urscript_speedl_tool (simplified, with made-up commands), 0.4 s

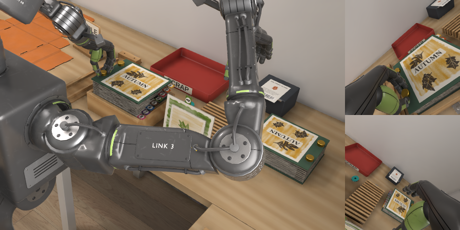R 201 528 881, -1 100 1, 60 0 80, 96, tips 15 -12 123, 21 106 124, 4 106 125, -13 107 122, -28 104 102. L -163 719 1119, 0 100 -1, -63 0 -78, 13, tips 15 -32 124, 24 -62 125, 6 -59 125, -10 -42 57, -22 -41 51. Base. Camera 1632, 4 62 79, 100 -7 0

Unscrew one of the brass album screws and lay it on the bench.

right: speedl(in_tool([-0.002, -0.001, 0.000, 0.00, 0.00, 0.00]), a=5)
right: rq_move(0)
right: set_thumb([0.000, 0.000, 0.000])
right: set_index([0.000, 0.000, 0.000])
right: set_middle([0.000, 0.000, 0.000])
right: set_ring([0.000, 0.000, 0.000])
right: set_little([0.000, 0.000, 0.000])
left: speedl(in_tool([0.001, -0.001, 0.000, 0.00, 0.01, -1.90]), a=5)
left: rq_move(255)
left: set_thumb([0.000, 0.000, 0.000])
left: set_index([0.000, 0.000, 0.000])
left: set_middle([0.000, 0.000, 0.000])
left: set_ring([0.000, -0.004, -0.002])
left: set_little([0.000, 0.000, 0.000])
set_base([0.000, 0.000, 0.000])
